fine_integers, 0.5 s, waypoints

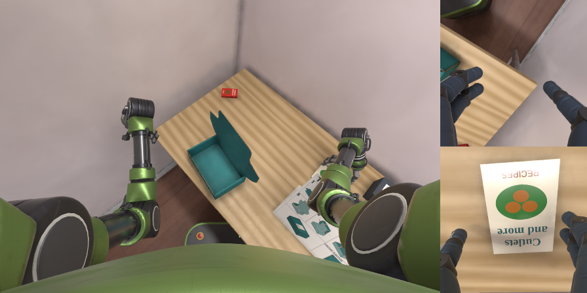R 406 -553 837, -6 6 -100, 70 71 0, 122, tips 0 -71 146, 12 68 147, -12 68 147. L 522 326 973, 0 -1 -100, 35 94 0, 77, tips 0 47 146, 12 -47 147, -12 -46 147. Base. Head 0 64. Camera 96 -1 1747, 44 0 -90, 0 -100 0
40622,-55333,83724,-11588,-28401,-479,12156,0,-7058,14634,1152,6818,14743,-1151,6798,14745,52245,32599,97289,5607,30887,-76,7699,0,4747,14582,1151,-4689,14689,-1152,-4637,14680,0,0,0,-10,11171

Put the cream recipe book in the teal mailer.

40738,-54484,82491,-11907,-28472,-470,12610,0,-7477,14599,1152,7292,14669,-1151,7430,14677,52233,32600,97295,5608,30887,-79,7717,0,4771,14581,1151,-4724,14689,-1151,-4672,14680,-1,-7,-3,-11,11170
